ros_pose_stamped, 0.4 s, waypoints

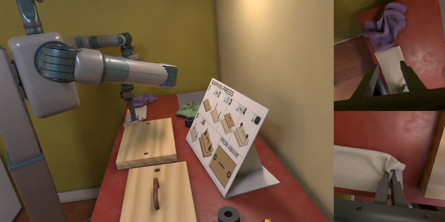R 435 143 29, 0 0 -100, -51 -86 0, 9. L 539 311 178, 0 0 -100, 76 -65 0, 59. Base. Camera -78 -1125 565, 47 81 -36, 83 -54 -14
right_pose: {position: {x: 0.4353, y: 0.1434, z: 0.0287}, orientation: {x: 0.964, y: -0.264, z: -0.001, w: 0.000}}
right_gripper: {position: 0.0094}
left_pose: {position: {x: 0.5389, y: 0.3111, z: 0.1781}, orientation: {x: -0.908, y: -0.420, z: 0.000, w: 0.002}}
left_gripper: {position: 0.0589}
base: {forward: 0.0000, left: 0.0000, turn_left: 0.000}

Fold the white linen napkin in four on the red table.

right_pose: {position: {x: 0.4342, y: 0.1415, z: 0.0187}, orientation: {x: 0.965, y: -0.262, z: 0.000, w: 0.001}}
right_gripper: {position: 0.0056}
left_pose: {position: {x: 0.5389, y: 0.3110, z: 0.1779}, orientation: {x: -0.908, y: -0.419, z: -0.005, w: -0.003}}
base: {forward: 0.0004, left: -0.0005, turn_left: 0.001}
